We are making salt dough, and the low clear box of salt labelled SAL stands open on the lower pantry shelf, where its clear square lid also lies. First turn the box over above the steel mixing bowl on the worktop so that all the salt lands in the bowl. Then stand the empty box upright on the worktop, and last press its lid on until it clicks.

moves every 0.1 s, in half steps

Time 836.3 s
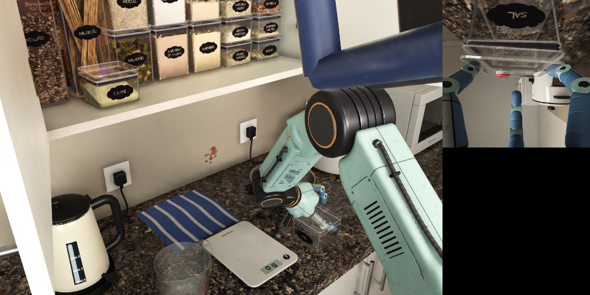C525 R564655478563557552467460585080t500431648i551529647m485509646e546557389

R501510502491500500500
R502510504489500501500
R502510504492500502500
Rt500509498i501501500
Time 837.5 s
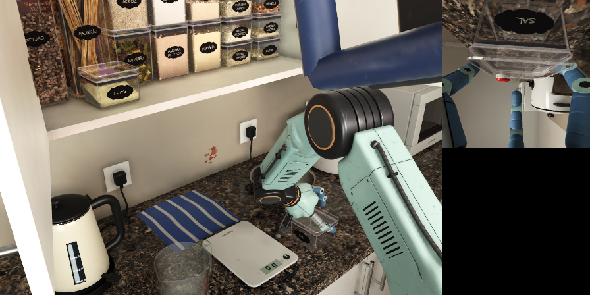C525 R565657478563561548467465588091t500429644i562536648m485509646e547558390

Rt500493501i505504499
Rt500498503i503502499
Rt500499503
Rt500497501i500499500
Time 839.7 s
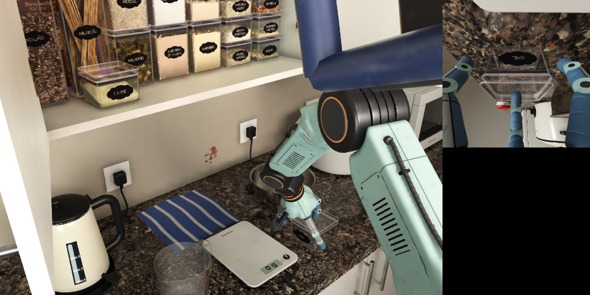C525 R558664473542584534479472594100t500422646i566538647m484510646e551555389

R503526501m503497501
R504528500m505496501
R505530502m507495501
R507532501m510494501
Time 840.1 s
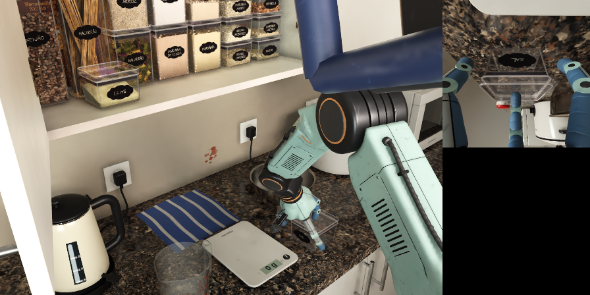C525 R557664473543583535479471593101t500422646i566538647m482510647e550555389

Rm511494500
Rm513494499
R509532505m516493496
R509530505m518492494
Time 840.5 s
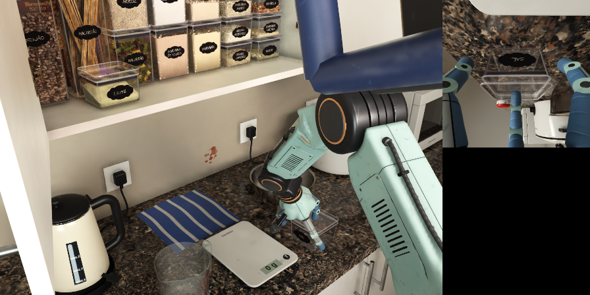C525 R557664473543583536478471593100t500422646i566538647m483510649e550555389

R509528505m519491491
R508524503m519492490
R505522502m518493490
R503518501m517493490
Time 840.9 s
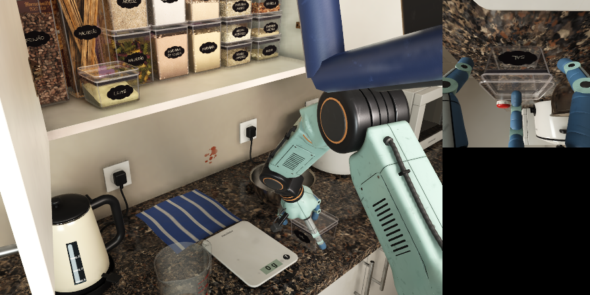C525 R558664473543583535479472594098t500422646i566538647m485509646e551555389

R502514499
R500510500m516492492
R499506498m515492493
R499504498496500502500m510493497
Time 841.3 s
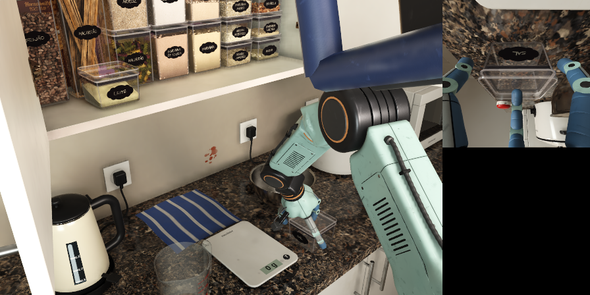C525 R558663473542584534479473594094t500422646i566538647m492506643e551555389

R499502498m504495501
R500500500m496498504
R502500499m489501506
R502498499m482505506
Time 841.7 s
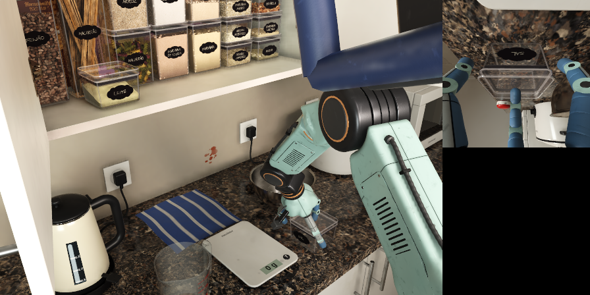C525 R558663473542585533479474594097t500422646i566538647m486505648e551554389

R502492499m481508504
R500486500m496504499
R500484500m506500497
R500486500m509498497
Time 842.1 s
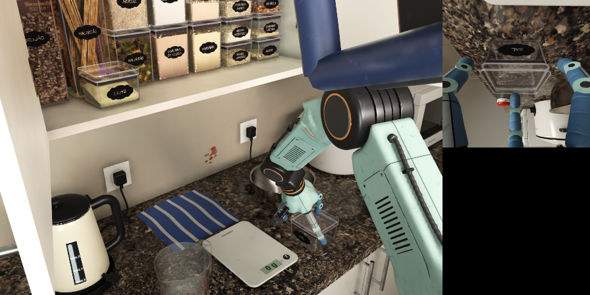C525 R558660473542585533479474594102t500422646i566538647m480510648e552553388

R500492500m507498498
hold
hold
hold
R496486495505500496500t500509500i494496500m461523501
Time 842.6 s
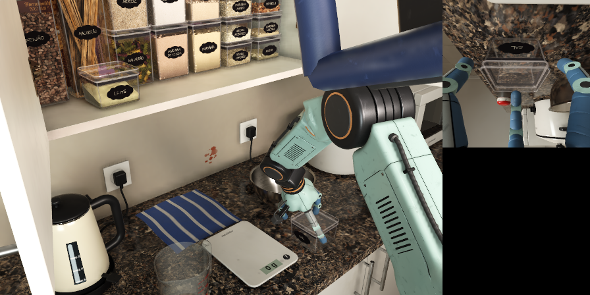C525 R558659473542585533479474594099t500422646i566538647m485509647e552553387

R489470490508500490500t500499500i502501500m448530500
R476456482510500484500t500497500
R466450474513502481500t500495500m476514496
R458452466516502482500
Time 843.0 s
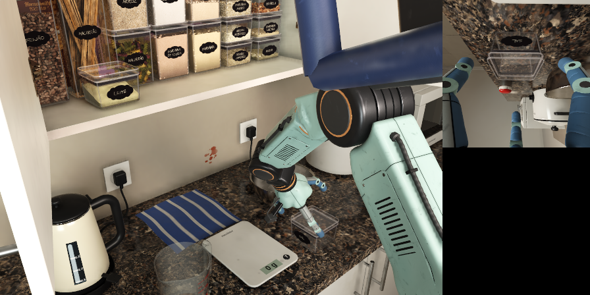C525 R553650470550577539476469592138t500421646i568539647m435537648e548549382

R454458462514500483500
R451466461510500484500t500501500
R452474463509502487500
R463480473508502490500
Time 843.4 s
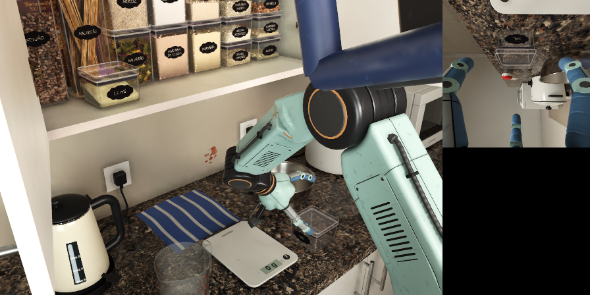C525 R543642462559567546473463589140t500422647i568539647m432539647e542546375

R476488482
R490494492501500497500
hold
hold
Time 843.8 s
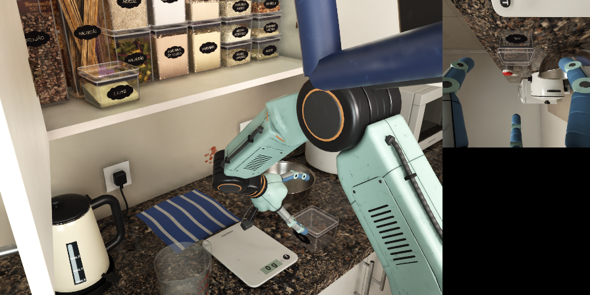C525 R540640459561564547472462588140t500422646i568539647m432539647e540546373

R500502500
hold
hold
hold
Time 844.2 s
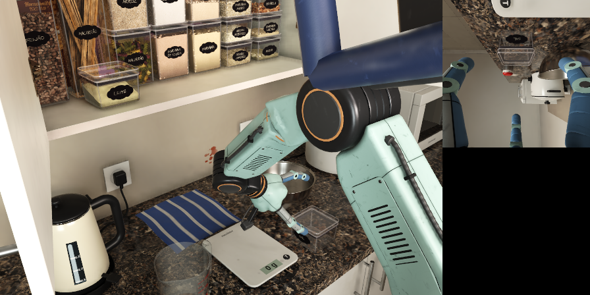C525 R540640459561564547472462588140t500422646i568539647m432539647e540546374

hold
hold
hold
hold
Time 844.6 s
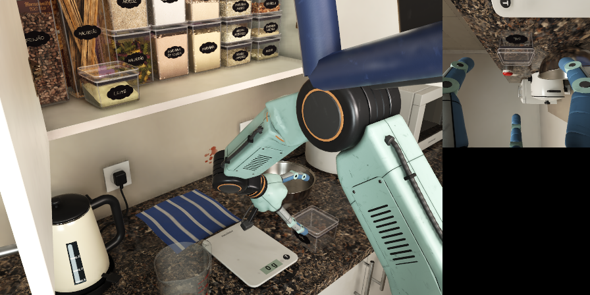C525 R540640459561564547472462588140t500422646i568539647m432539647e540546374

done
